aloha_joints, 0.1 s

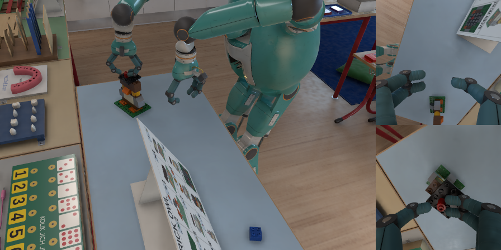R joints 100 34 -73 66 85 -88 -98, 594 -68 151, 6 -3 -100, -87 49 -7, 23, tips 0 -21 130, 12 19 130, -12 19 130. L joints 128 68 -117 101 -66 66 61, 493 236 202, 0 -1 -100, 97 25 0, 43, tips 0 31 130, 12 -30 131, -12 -30 131. Torso joints 453. Base. Camera 879 966 804, -37 -66 -65, -89 46 3
[2.231, 1.192, -2.046, 1.768, -1.153, 1.147, 1.065, 0.34, 0.000, 0.031, 0.130, 0.012, -0.030, 0.131, -0.012, -0.030, 0.131, 1.739, 0.588, -1.282, 1.145, 1.484, -1.529, -1.708, 0.18, 0.000, -0.021, 0.130, 0.012, 0.019, 0.130, -0.012, 0.019, 0.130, 0.453, 0.000, 0.000, 0.000]

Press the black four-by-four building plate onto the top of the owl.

[2.230, 1.191, -2.046, 1.767, -1.153, 1.146, 1.064, 0.35, 0.000, 0.031, 0.129, 0.012, -0.030, 0.130, -0.012, -0.029, 0.131, 1.724, 0.584, -1.287, 1.146, 1.470, -1.515, -1.705, 0.18, 0.000, -0.021, 0.130, 0.012, 0.019, 0.130, -0.012, 0.019, 0.130, 0.453, 0.000, 0.000, 0.000]
